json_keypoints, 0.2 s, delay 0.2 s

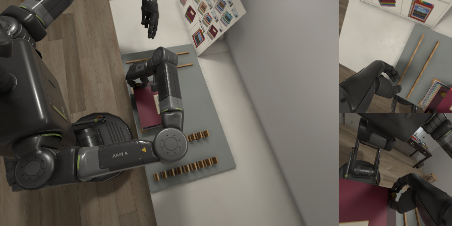R 383 21 884, 0 1 -100, -84 54 1, 27, tips 15 25 125, 24 68 126, 7 68 125, -10 40 66, -21 39 60. L 519 201 947, -44 -59 -67, -42 -53 74, 15, tips 15 -32 125, 24 -62 126, 6 -62 126, -10 -41 66, -21 -40 59. Base. Camera 292 -346 1592, 22 25 -94, 90 -42 9
{"right": {"points": [383.1, 19.9, 1004.3, 402.9, 8.2, 884.2, 363.0, 34.1, 884.5], "thumb": [14.8, 25.4, 124.9], "index": [24.1, 67.6, 125.8], "middle": [6.5, 68.3, 125.3], "ring": [-10.1, 40.3, 65.9], "little": [-21.5, 38.9, 59.6]}, "left": {"points": [572.6, 271.4, 1028.0, 512.0, 191.4, 960.1, 526.7, 209.8, 934.3], "thumb": [14.7, -32.0, 124.8], "index": [23.9, -62.1, 125.6], "middle": [6.4, -61.7, 125.8], "ring": [-9.9, -40.6, 65.6], "little": [-21.0, -39.5, 59.1]}, "base": [0.0, 0.0, 0.000]}

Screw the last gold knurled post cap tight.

{"right": {"points": [382.6, 20.9, 1004.9, 406.4, 21.1, 884.9, 359.0, 22.6, 884.9], "thumb": [15.0, 24.8, 124.9], "middle": [6.5, 68.1, 125.3], "ring": [-10.1, 40.3, 65.8], "little": [-20.8, 39.0, 59.1]}, "left": {"points": [572.9, 271.8, 1028.0, 512.3, 191.9, 959.9, 526.8, 210.1, 934.4], "thumb": [14.7, -32.1, 124.8], "index": [23.8, -61.4, 126.0], "middle": [6.4, -61.5, 125.6], "ring": [-9.9, -40.6, 65.1], "little": [-21.5, -39.5, 58.5]}, "base": [0.0, -0.1, 0.000]}
